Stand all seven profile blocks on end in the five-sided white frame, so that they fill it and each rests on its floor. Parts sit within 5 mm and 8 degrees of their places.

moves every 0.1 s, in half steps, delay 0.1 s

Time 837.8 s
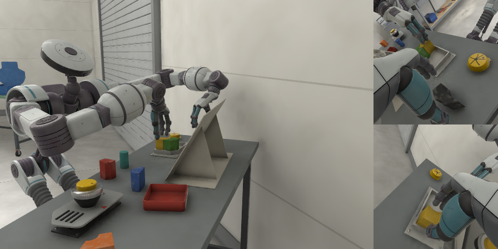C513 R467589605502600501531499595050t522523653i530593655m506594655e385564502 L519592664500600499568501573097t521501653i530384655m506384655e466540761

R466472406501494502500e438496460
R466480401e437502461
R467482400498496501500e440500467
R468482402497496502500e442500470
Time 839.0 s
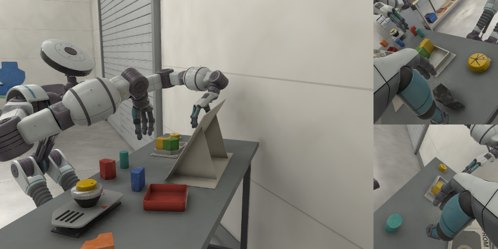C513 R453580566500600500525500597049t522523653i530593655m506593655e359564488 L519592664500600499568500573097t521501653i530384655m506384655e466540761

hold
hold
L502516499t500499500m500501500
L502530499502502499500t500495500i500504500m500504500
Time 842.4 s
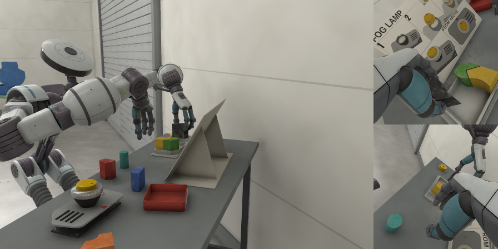C513 R453580566500600500525500597049t522523653i530593655m506593655e360564489 L491587627499600500428499569051t521480653i530407655m506409654e463526759

L473522467499462498500
L486530485500480500500
L496520498500492500500
hold
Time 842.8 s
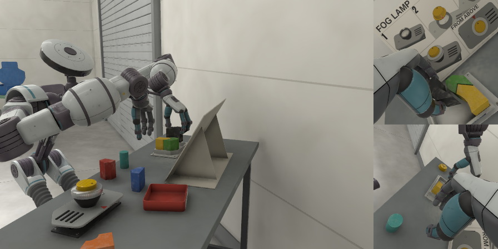C513 R453580566500600500525500597049t522523653i530593655m506593655e360564488 L486591621500600500413500549051t521480653i530407655m506409654e466518749

hold
hold
hold
hold
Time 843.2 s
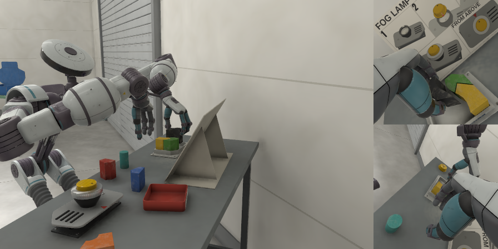C513 R453580566500600500525500597049t522523653i530593655m506593655e360564488 L486592621500600500413500549051t521480653i530407655m506409654e466518749

Lt502484498
hold
L499502498
L498504497501500502500
L496508493500498504500
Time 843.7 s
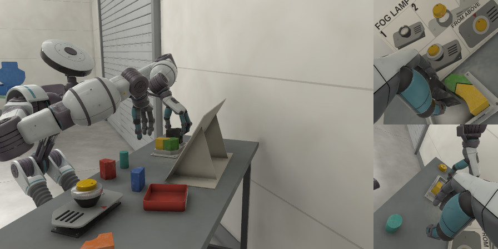C513 R453580566500600500525500597049t522523653i530593655m506593655e360564488 L486592621499600500413499549051t522480653i530406655m506409654e467518749

L498510492
L496514493
L497514495498500501500
L497514499
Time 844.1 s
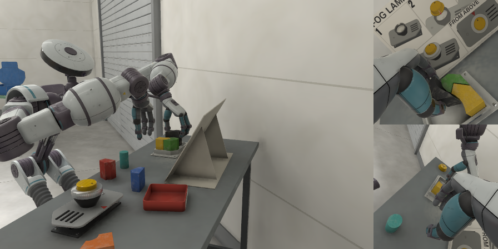C513 R453580566500600500525500597049t522523653i530593655m506593655e360564488 L485595619498600499412498548051t522480653i530406655m506409654e468517747

L500514500
L500516500
L500518500
L499518498
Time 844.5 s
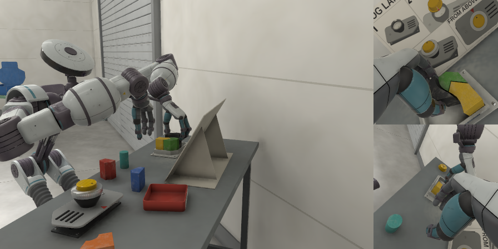C513 R453580566500600500525500597049t522523653i530593655m506593655e360564488 L485598620497600499412498548051t522480653i530406655m506409654e468518746

L501514497
L501510495
L502506496
L502504499e503508498
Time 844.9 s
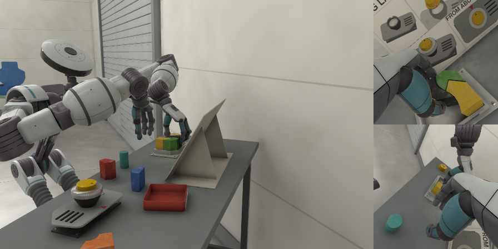C513 R453580566500600500525500597049t522523653i530593655m506593655e360564488 L485601619497600499413498548051t522480653i530406655m506409654e469518745

L500502500
hold
hold
hold
R486506485t500497500i500502500m500503500 L500502500t501491499i500507499m500503500
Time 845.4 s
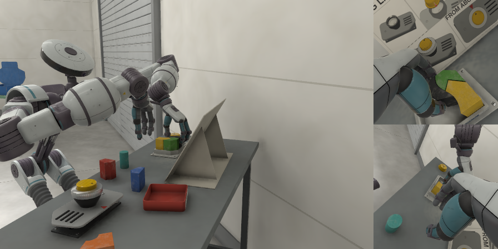C513 R453580566500600500525500597049t522523653i530593655m506593655e360564488 L485601619497600499412498548051t522480653i530406655m506409654e470519745

R470512467t500494500i500506500m500506500 Lt500498500i500501500m500501500
R455520445t500491500i500509500m500509500e438512479 Lt500501500i500499500m500499500
R445524433t500491500i500509500m500509500e423512477
R439526427e416516478 Li500499500m500499500
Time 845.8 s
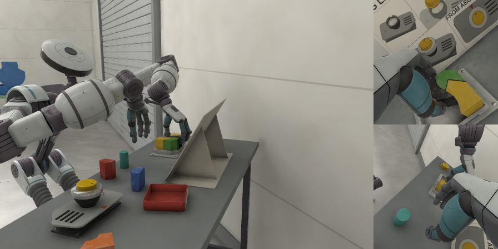C513 R446583558501600500525500597064t522516653i530601655m506601655e347567484 L485601619497600499413498548054t521482653i530405655m506408654e470519745

R437526428e413516480 Lt500501500i500499500m500498500
R440526429e419514486 L500496500t500504500i500496500m500496500
R442524432t500499500e424512490 L500488500t500507500i500493500m500492500
R451520443e438508494 L500470500t500504500i500495500m500493500
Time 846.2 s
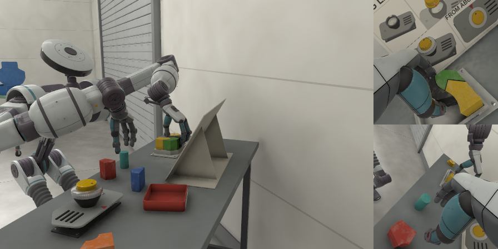C513 R433588543501600500525499597072t522512653i530604655m506605655e329570481 L485601619497600499413498548060t521484653i530402655m506405654e469519746

R462516457e453504496 L503456505t500501500m500495500
R481508476 L516448530t500499500
L531450558502500499500
R502500503 L543464582t500499500
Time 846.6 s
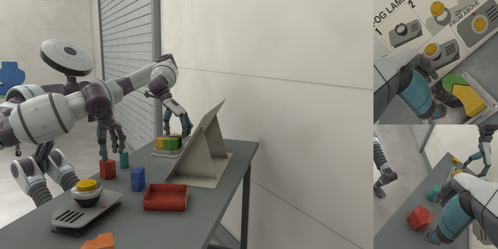C513 R426591534501600501525499597073t521511653i530604655m506605655e322571480 L487591623498600499413498548067t521486653i530398655m506399654e465521754

L547478593e464588590
L548484595e462600584
L548484595502500499500e462604572
L548484595
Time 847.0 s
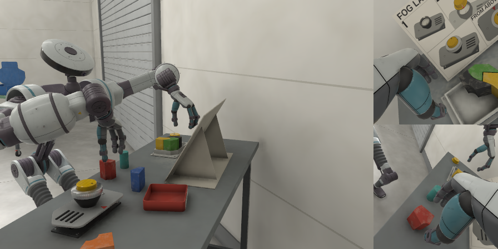C513 R427591535500600500525500597073t521511653i530604655m506605655e322571480 L497586642498600499413499549067t521486653i530398655m506399654e456542772

L548486595503500498500
L548486595
L551486595
L551484595502498499500
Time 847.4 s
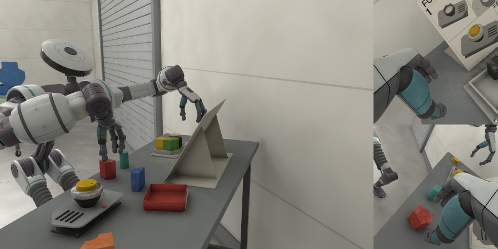C513 R427591535500600500525500597073t521511653i530604655m506605655e322571480 L507583663499600499413499549066t521486653i530398655m506399654e448564781

L547484593
L541488578503500498500
L531490558503500498500
L517494532
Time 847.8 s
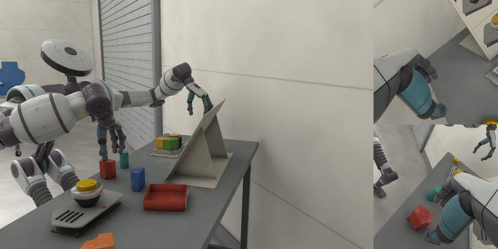C513 R427591535500600500525500597073t521511653i530604655m506605655e322571480 L516580681500600499413500549066t521486653i530398655m506399654e444577784

hold
hold
hold
hold
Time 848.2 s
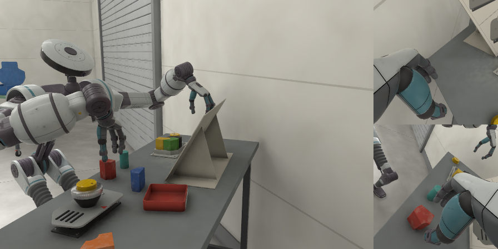C513 R427591535500600500525500597073t521511653i530604655m506605655e322571480 L517580683500600500413500549066t521486653i530398655m506399654e444578784

R497512502500498500500t500502500i500498500m500498500
R495526503t500506500i500495500m500494500
R494536501t500509500i500492500m500491500
R496536500t500510500i500490500m500490500
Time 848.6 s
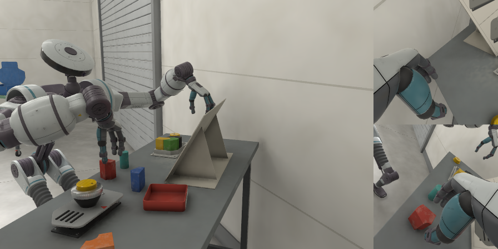C513 R426595535500600500524500597065t522515653i530601655m506601655e321573480 L517580683500600500413500549066t521486653i530398655m506399654e444578784

R498530501t500511500i500489500m500490500
R500520500t500510500i500489500m500489500
R500512500t500509500i500489500m500489500
Rt500509500i500490500m500489500
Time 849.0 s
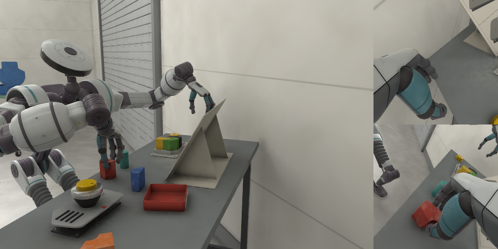C513 R426600535500600500524500597039t522527653i530587655m506587655e320575480 L517580683500600500413500549066t521486653i530398655m506399654e444578784

Rt500510500i500494500m500494500
Rt500500499i500498499m500499499
Rt501504498i500494498m500500499
Rt501510497i500490497m500497498
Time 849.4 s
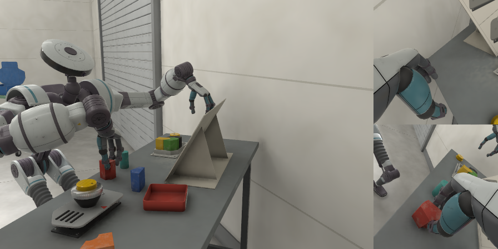C513 R425601535500600500524500597030t521531653i530583655m506580654e320575480 L517580683500600500413500549066t521486653i530398655m506399654e444578784

Rt502515496i500489497m500496498
Rt502514497m500497499
R500494500t502514497i499489497m500497499
R500474500e504484500
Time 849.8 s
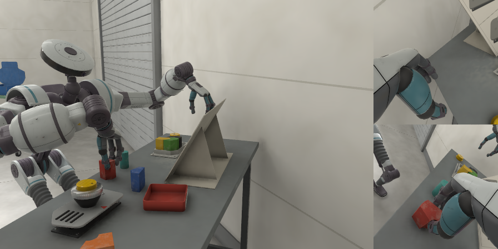C513 R425601535500600500524500597027t521532653i530582654m506578653e320575480 L517580683500600500413500549066t521486653i530398655m506399654e444578784

R502452503498498501500e513474499
R508432516498486501500e542472500
R517426532501474502500e570474504 L501500502
R529438555501466502500e592478509
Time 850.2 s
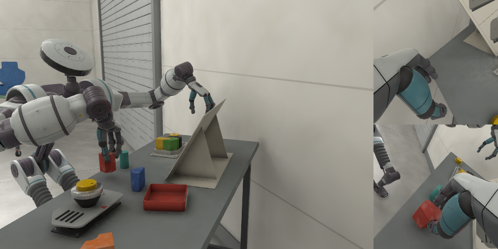C513 R426589537500600500518500598027t521532653i530582654m506578653e328570481 L517580683500600500413500549066t521486653i530398655m506399654e444578784

R538456573500464500500e606482517
R541470583500464500500e610488522
R541472583501464502500e608486528
R541478583499464503500e613486536
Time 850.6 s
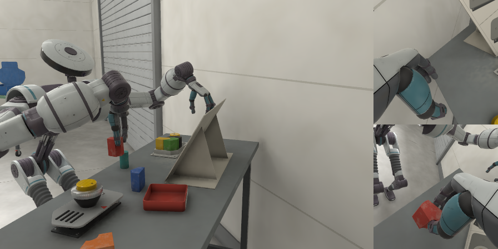C513 R434580553500600500491500600027t521532653i530582654m506578653e351566485 L517580683500600500413500549066t521486653i530398655m506399654e444577784

R542480584500464500500e609486541
R542484584500464500500e605488546
R542486584500464500500e604488551
R542488587500464500500e604488559
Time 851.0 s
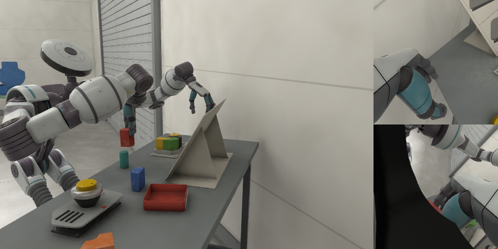C513 R443576571499600500465500594027t521532653i530582654m506578653e374564495 L517579683500600501413500549066t521486653i530398655m506399654e444577784

R542490587500464500500e601488565
R542490584499464498500e597486570
R542492584499464498500e593486575
R543492586500464500500e584466575
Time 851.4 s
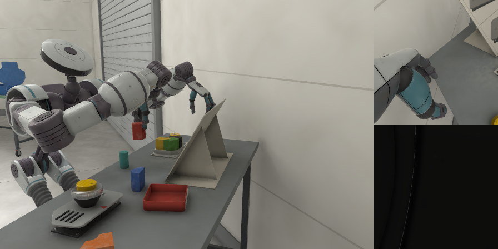C513 R452574589499600499441500581027t521532653i530582654m506578653e394561510 L517580683500600501413500549066t521486653i530398655m506399654e444577784

R542490587500464500500e572430576
R540488585500464500500e558402575
R540486585501464497500e556410583
R542486584501464497500e563448595
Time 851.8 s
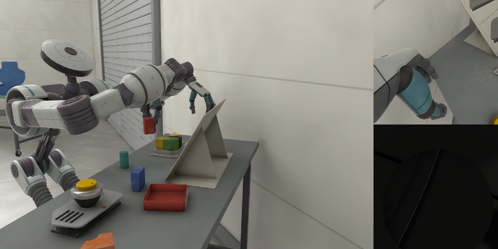C513 R461572608498600499421499562027t521532653i530582654m506578653e408544527 L517580683500600501413500549066t521486653i530398655m506399654e444577784

R542492584499464498500e560460602 Le500502500
R540512581499464498500e549446599 Le500502500
R535532572499464498500e533434592
R523558549499464498500e526460573
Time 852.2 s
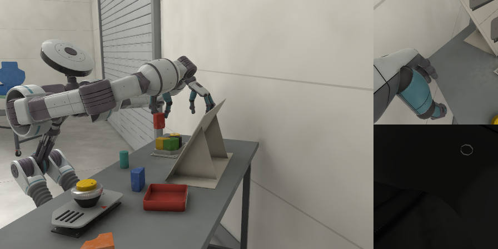C513 R470572625499600499408499538027t521532653i530582654m506578653e419534549 L518580683500600501413500549066t521486653i530398655m506399654e444577784

R514578527501466497500e524504546
R506578510501476497500e515530517
R503560501499486498500e509532506 Le498494501
R499532498e503520498
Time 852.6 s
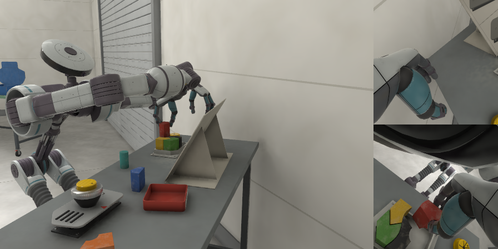C513 R473587631499600498402500518027t521532653i530582654m506578653e423537555 L517580683500600500413500549066t521486653i530398655m506399654e444577784

R498508501500498500500e499504498
R498500501
L500500500
hold
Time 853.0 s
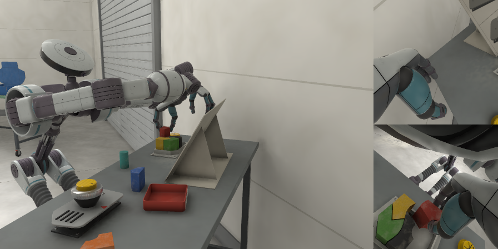C513 R472590631499600498401500516027t521532653i530582654m506578653e423538555 L517579683500600500413500549066t521486653i530398655m506399654e443577784

hold
hold
hold
R500502493
R502506485498498501500
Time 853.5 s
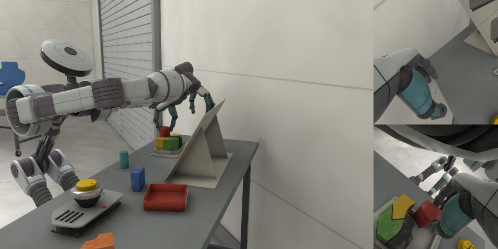C513 R472590631499600498401500516027t521532653i530582654m506578653e423538555 L517580683500600500413500549066t521486653i530398655m506399654e443577784

R503510482497498502500
R502512485
R503514489497500499500
R500514493
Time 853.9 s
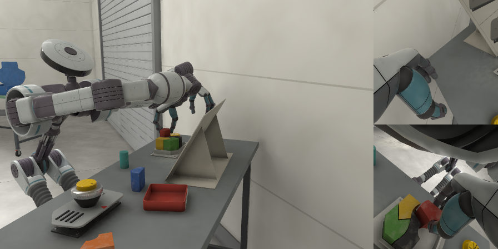C513 R473592627498600497401499515027t521532653i530582654m506578653e423539554 L517580683500600500413500549066t521486653i530398655m506399654e443577784

R501514497
R502516499
R500518500e503506501
R500518500e499502498
